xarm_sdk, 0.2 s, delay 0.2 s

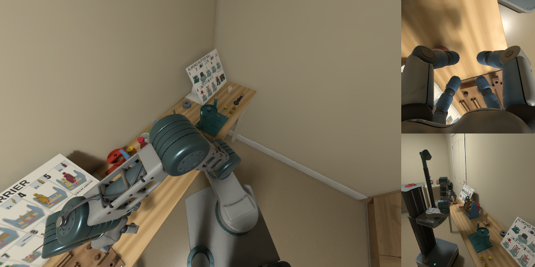R 100 427 134, 11 5 -99, -91 40 -7, 47, tips 0 -33 157, 33 0 157, 0 33 158, -33 0 158. Base. Camera 13 149 731, 59 -11 -80, -19 -98 0
arm.set_servo_cartesian([100.4, 427.0, 133.6, -175.7, 5.3, -113.5])
arm.set_gripper_position(248)
arm.move_thumb(0.0, -33.0, 157.4)
arm.move_index(32.9, 0.0, 157.5)
arm.move_middle(0.0, 32.8, 157.5)
arm.move_ring(-32.7, 0.0, 157.5)
base.move(0.0, 0.0, 0.0)

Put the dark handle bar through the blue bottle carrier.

arm.set_servo_cartesian([22.5, 474.1, 94.6, -178.6, 1.5, -98.5])
arm.set_gripper_position(247)
arm.move_thumb(0.0, -32.8, 157.1)
arm.move_index(33.0, 0.0, 157.4)
arm.move_middle(0.0, 32.7, 157.4)
arm.move_ring(-32.6, 0.0, 157.4)
base.move(0.1, 0.0, 0.0)
